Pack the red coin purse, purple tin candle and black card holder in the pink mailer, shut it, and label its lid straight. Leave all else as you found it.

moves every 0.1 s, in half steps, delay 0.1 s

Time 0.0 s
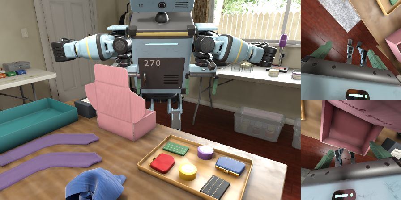C521 R471578479501600500400501505110e398532501 L556579476500600500400500504110e630539494

hold
R500492500e502506501 L500492500
R500474500498500500500e505508505 L500474500498500500500e495496505
R500456500e508498508 L500456498e490490511
R500448500498500500500e511486512 L500448500498500500500e489476513
R500450500e512478516 L500450500e492466516
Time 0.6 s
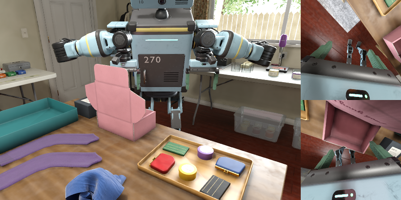C521 R471571479500600498400501505110e399533502 L556572475499600499400499504110e629538495

R500466502e511480518 L500464502e492468518
R500486500502500500500e509490518 L500484502504500499500e494480518
R500504500504500499500e507506511 L500504500e495498512
L500510500
hold
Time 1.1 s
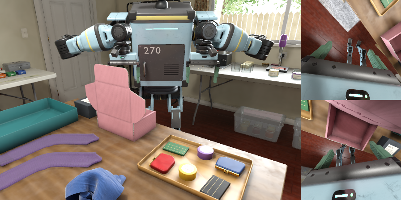C521 R471566479501600500400501505110e401529506 L556567476500600500400500504110e627531499

R500494500
hold
hold
L498500500502500501500
L493502506503498503500
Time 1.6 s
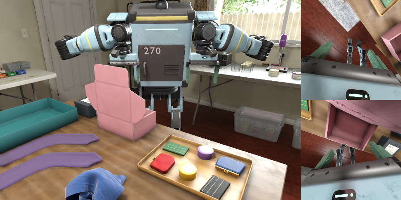C521 R471565479501600500400501505110e401530506 L556567476499600500400499504110e627532499

L488502509506496507500
L481502515509494510500e500498500
L476504518514492513500e502496500
L471504524516490515500e502500500
L466504527519486518500e500502500
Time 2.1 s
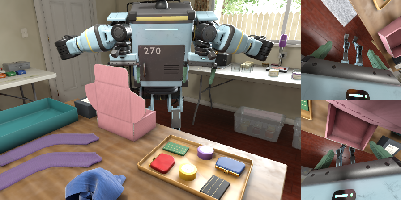C521 R471565479501600500400501505110e401530506 L551568479491599508400491498110e627532499

L458500531524484521500e500502502
L455496536528482522500e500502502
L452490539532478523500e500502502
L446486540537474524500e503504503
L443478537539470525500e503504503
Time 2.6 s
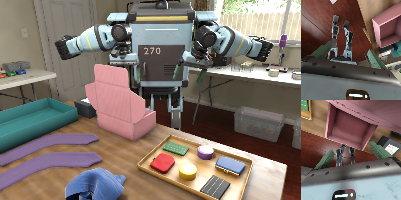C521 R471565479501600500400501505110e401530506 L539567489469591529406476476110e627533499

L441470535546466526500e503504503
L440462532551464524500e503506503
L440452523555460523500e503504503
L439446513561458522500e503506503
L440440500567454520500e503506503
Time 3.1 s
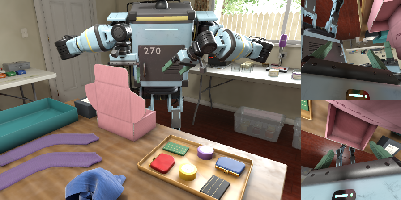C521 R471565479501600500400501505110e401530506 L523557497438562549427478436110e628534500

L443434487573452519500e503506505
L449434469576450516500e503506505
L457438451582450515500e503508505
L463442433588448513500e503508505
L471452417591448510500e503508505
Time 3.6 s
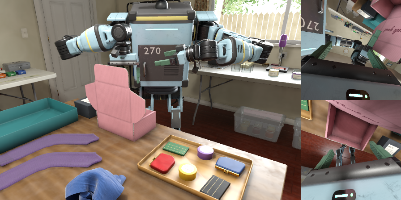C521 R471565479501600499400501505110e401530506 L510540489410516541464528411110e628535501

L480466402593448510500e503506505
L491486391597448507500e503508505
L500506385598448506500e503506503
L504528392596450503500e502498500
L503548415590456496500e500484494
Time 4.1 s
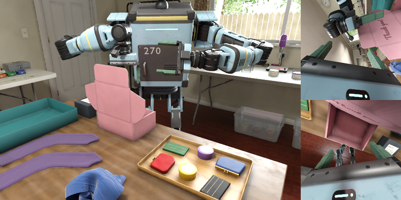C521 R471565479501600500400501505110e401530506 L506536461400493496495591458110e629536501

L505566431586458489500e498470490
L517580434583456485500
L542578419581446486500
L574572399582436490500e505462495
R500500500 L600558390579428495500
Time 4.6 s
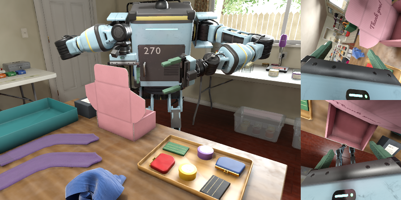C521 R471565479501600500400501505110e401530506 L513555440413522456505593536110e629529499

L617554399578424497500
L622548420572424501500e508464500
L626544442569422503500e509466502
L621542466565424504500e507470502
L615532484559428506500e505468503
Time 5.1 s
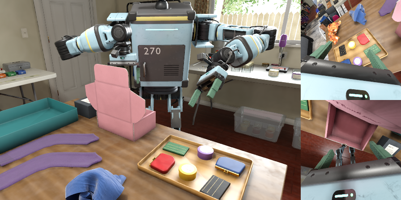C521 R471565479501600500400501505110e401530506 L545569418453561436461550577110e631520499

L609530500555430505500e505470503
L600520512552432503500e505472503
L590514523550436504500e505474505
L578506530544442503500e503476503
L569502536542446504500e503476505
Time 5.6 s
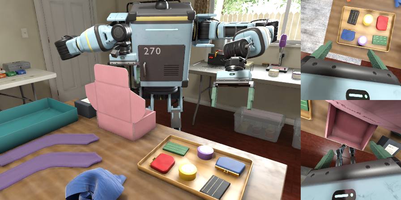C521 R471565479501600499400501505110e401530506 L572574421486588455416514553110e632512500

L560500541538450503500e503480503
L549492539533454502500e503480505
L541492541531460501500e503484503
L534486537529464501500e503484505
L527488534525470500500e500488502
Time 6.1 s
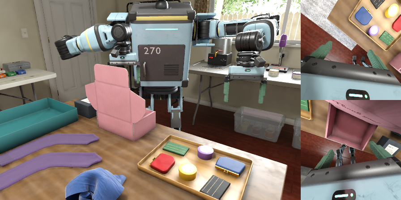C521 R471565479501600499400501505110e401530506 L586573431498598482401501514110e634507502

L522486530521476501500e500486502
L517490527518480500500
L513492519515484500500
L507490513508488500500
L504494509506492500500
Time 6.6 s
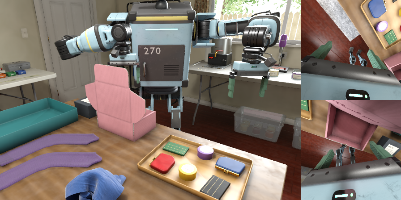C521 R471565479501600499400501505110e401530506 L591570438500600498400500494110e634504503

L501498506
hold
hold
R500498500
R500488500
R500476500e500474494
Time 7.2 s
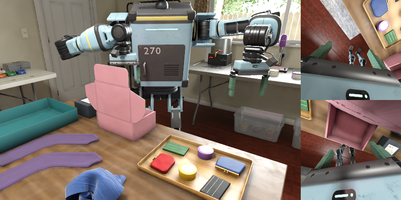C521 R471565479501600500400501505110e401530506 L591569439500600500400500491110e635504503

R500458500e496448493
R500446500e497434495
R500452500e499444496
R500468500e500462498
R500486500e500484500
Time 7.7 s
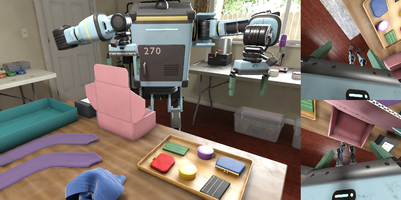C521 R471555479501600499400501505110e401518505 L591569439500600500400500491110e635504503

hold
hold
R500502500
hold
B500503494
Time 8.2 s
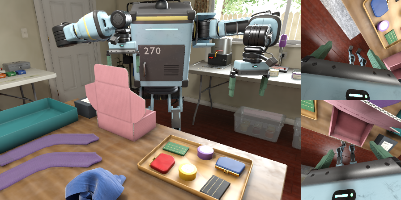C521 R471553479501600500400501505110e400516505 L591569439500600500400500491110e634504503

B500508485
B501513473
B502519462
B502524453
B502528444
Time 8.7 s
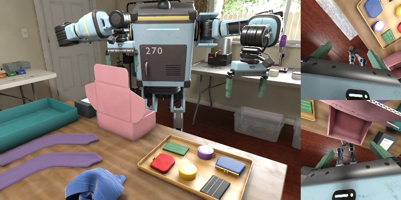C521 R469553482501600499401501512110e401516513 L586569434500600500400500499110e634504494

B503531437
B503534432
B504535429
B504536427
B504537426
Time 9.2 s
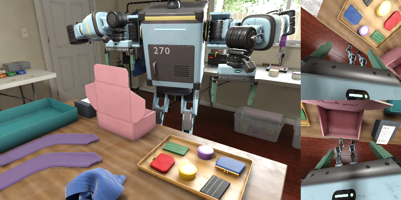C521 R465553492501600499406501535110e406516539 L568569418500600500402500522110e628504466

B504536428
B503534431
B503531436
B503528443
B502524451
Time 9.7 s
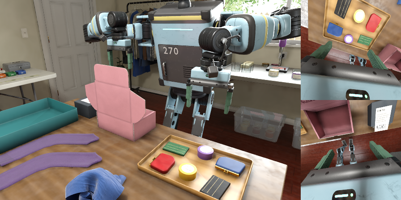C521 R464553505500600499419501558110e419516565 L544569406500600500412500547110e614504436

B501520461
B501515471
B501509482
hold
hold
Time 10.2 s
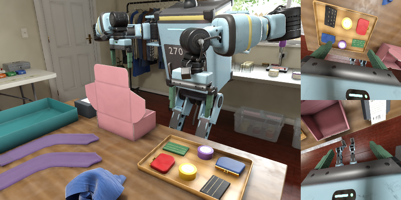C521 R465553511500600499427501568110e428516577 L530569403500600500419500558110e604504423

hold
hold
hold
hold
hold
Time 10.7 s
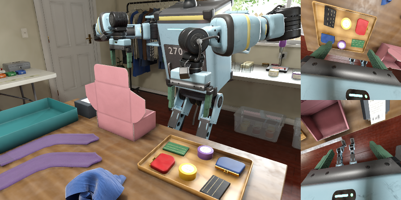C521 R464553511500600499427501569110e428516577 L530569403500600500419500558110e604504423

hold
hold
R504500499500500498500
R508502498500500494500
R512504497501500489500
R517506496500500485500e500502502
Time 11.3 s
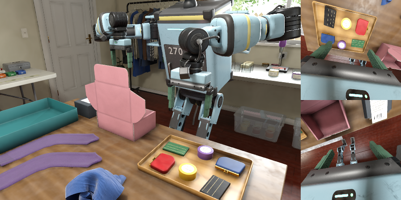C521 R465553511503600499427503569110e428516577 L530569403500600500419500558110e604504423

R525506494500500482500e499500504
R529506493500500475500e499502504
R535506491499502471500e499508504
R538502488498504467500e499508504
R542498485499506463500e499508504
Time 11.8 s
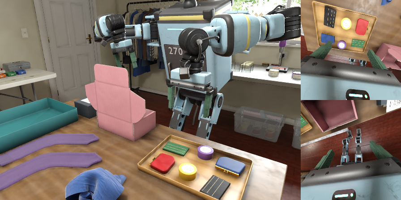C521 R473554509524597499430518569110e428517577 L530569403500600500419500558110e604504423

R543494483498506459500e499510504
R546486476498510457500e501510504
R545482472497514453500e501512504
R541474465494516452500e500512506
R533468459493520448500e500514506
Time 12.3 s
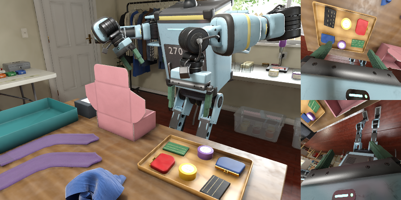C521 R485551503560580493449544574110e428519578 L530569403500600500419500558110e604504423

R525460451495526446500e500514506
R513456443495532446500e500514508
R498452435495536446500e500516508
R480448429495540446500e502514508
R462454421497546445500e502516508
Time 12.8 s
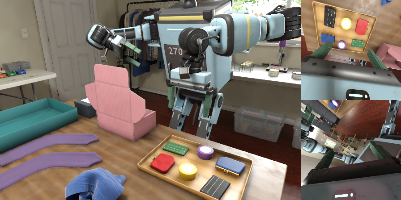C521 R488539488586542469498562579110e428523580 L530569403500600500419500558110e604504423

R440458416499552445500e500516510
R417466416503558446500e500518510
R395472417505562447500e500516508
R377478419507564447500e501512506
R360490426513566445500e502512501
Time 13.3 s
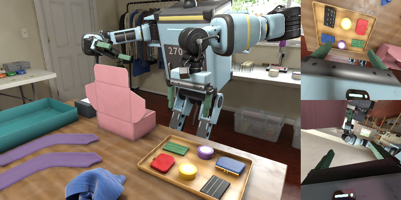C521 R467529466570502428564544563110e428527582 L530569403500600500419500558110e604504423

R350494434517566442500e502508500
R344500446520566439500e501506498
R343508459521564437500e500504494
R347512472522562433500e502502491
R354522483523560426500
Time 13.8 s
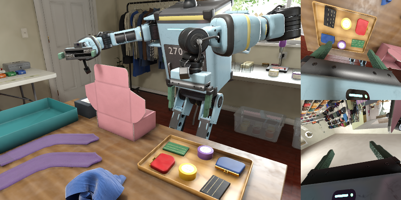C521 R426530451514495401598489515110e428528581 L530569403500600500419500558110e604504423

R367526496522558422500
R386536506521554420500e500496485
R405540515520550417500e502498483
R429552522520546417500e502498483
R448554530521542419500e502494485
